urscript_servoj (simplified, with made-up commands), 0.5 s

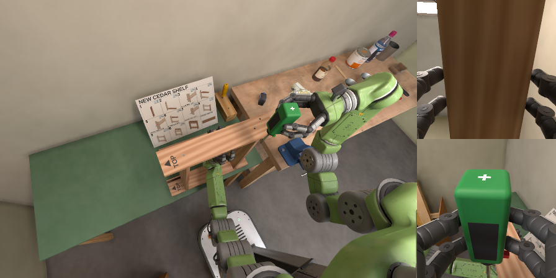R joints 21 9 84 77 150 -144 135, 399 -69 608, 22 91 -34, 97 -23 2, 35, tips 19 -25 146, 18 26 145, -18 25 145, -18 -26 146. L joints -21 16 -3 74 -37 113 -55, 479 44 405, 0 0 100, 100 -6 0, 91, tips 19 55 147, 18 -53 147, -18 -54 146, -18 53 147. Torso joints 754. Base. Camera 273 283 1035, 34 -29 -90, -45 -88 11
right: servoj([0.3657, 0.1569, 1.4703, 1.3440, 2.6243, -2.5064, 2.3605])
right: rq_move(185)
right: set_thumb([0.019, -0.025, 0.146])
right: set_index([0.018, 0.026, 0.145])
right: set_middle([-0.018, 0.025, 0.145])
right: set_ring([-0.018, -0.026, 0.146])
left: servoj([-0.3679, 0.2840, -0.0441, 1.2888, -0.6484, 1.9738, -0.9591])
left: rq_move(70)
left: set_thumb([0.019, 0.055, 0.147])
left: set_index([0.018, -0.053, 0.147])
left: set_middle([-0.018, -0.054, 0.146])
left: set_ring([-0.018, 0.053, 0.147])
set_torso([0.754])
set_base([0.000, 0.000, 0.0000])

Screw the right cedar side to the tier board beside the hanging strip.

right: servoj([0.1153, -0.1431, 1.3896, 1.6546, 2.4218, -2.4472, 2.2532])
right: rq_move(216)
right: set_thumb([0.018, 0.018, 0.120])
right: set_index([0.018, -0.028, 0.109])
right: set_middle([-0.018, -0.028, 0.109])
right: set_ring([-0.018, 0.029, 0.107])
left: servoj([-0.3682, 0.2856, -0.0449, 1.2865, -0.6488, 1.9751, -0.9603])
left: rq_move(50)
left: set_thumb([0.019, 0.058, 0.147])
left: set_index([0.018, -0.059, 0.147])
left: set_middle([-0.018, -0.058, 0.146])
left: set_ring([-0.018, 0.058, 0.147])
set_base([0.000, 0.000, -0.0003])
